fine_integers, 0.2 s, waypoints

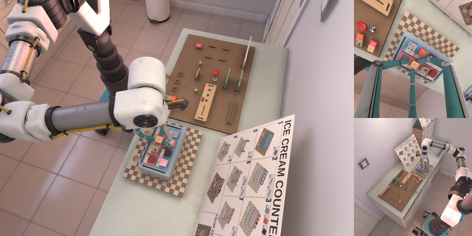R 507 -384 953, -1 -2 -100, 8 -100 2, 31, tips 0 -20 198, 21 10 199, -21 10 199. Base. Camera 695 -618 1615, -22 43 -88, 92 39 -4
50694,-38360,95323,31169,1235,-96,3105,0,-1954,19816,2071,1021,19893,-2074,1025,19922,0,0,0

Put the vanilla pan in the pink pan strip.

50739,-38394,95378,31169,1235,-101,3818,0,-2354,19916,2471,1521,19893,-2166,1204,19927,1,-16,2
